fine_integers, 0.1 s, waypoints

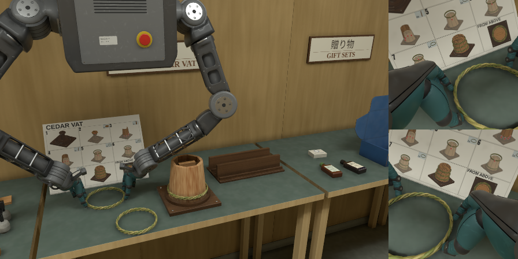R 113 18 16, 1 32 -95, 100 1 2, 33, tips 14 14 125, 15 80 125, 7 44 74, -10 40 66. L 114 175 16, 1 -32 -95, -100 -1 0, 33, tips 13 -14 124, 15 -80 125, 6 -44 74, -10 -40 66. Base. Camera -1056 124 692, 89 -31 -33, -34 -94 -1
11273,1765,1634,-20438,-20613,-3520,3268,1394,1402,12478,1463,7962,12542,655,4378,7427,-991,4020,6626,11382,17467,1597,20573,-20357,3417,3265,1261,-1393,12392,1470,-7962,12503,612,-4354,7405,-995,-3995,6571,0,0,0

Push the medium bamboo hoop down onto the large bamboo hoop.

11214,2117,1792,-20357,-20732,-3420,3215,1504,1407,12378,1524,7896,12551,674,4378,7443,-990,3994,6644,11319,17265,1808,20572,-20337,3429,3205,1769,-1510,12541,1484,-7954,12506,614,-4375,7386,-997,-3996,6568,2,-19,1
